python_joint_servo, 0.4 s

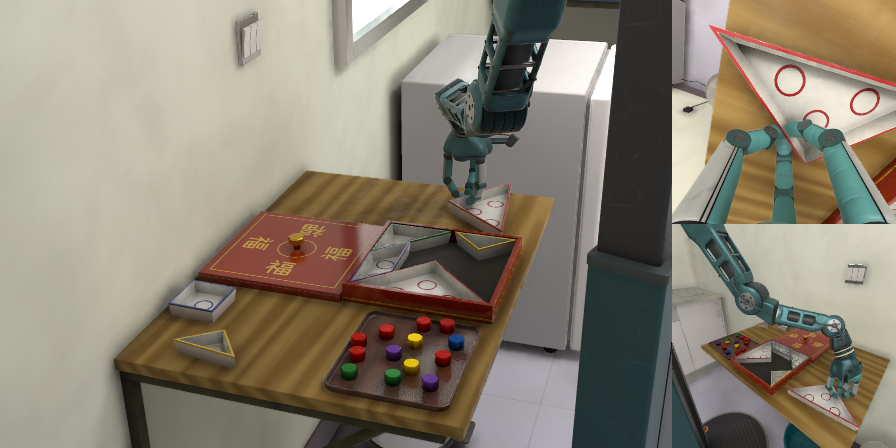R joints 44 25 57 -29 -52 -131, 401 -368 22, 0 0 -100, -16 99 0, 0, tips 0 -6 151, 9 5 152, -6 3 151. Torso joints 804. Base. Camera -495 1176 820, 57 -70 -43, -79 -61 -4
arm.servo_j([0.766, 0.439, 0.994, -0.512, -0.912, -2.286])
arm.gripper.move(0.000)
arm.move_thumb(0.000, -0.006, 0.151)
arm.move_index(0.009, 0.005, 0.152)
arm.move_middle(-0.006, 0.003, 0.151)
torso.move(0.804)
base.move(0.000, 0.000, 0.000)

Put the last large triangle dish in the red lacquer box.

arm.servo_j([0.766, 0.421, 1.089, -0.485, -0.978, -2.331])
arm.gripper.move(0.036)
arm.move_thumb(0.000, 0.020, 0.133)
arm.move_index(-0.026, -0.016, 0.120)
arm.move_middle(0.025, -0.014, 0.123)
